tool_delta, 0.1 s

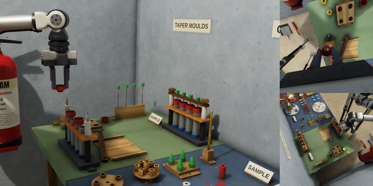R -272 225 1051, -1 100 1, 87 0 50, 33. Base. Camera 1237, 1 23 97, 100 -3 0

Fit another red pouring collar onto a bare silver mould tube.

R447508495500499500490
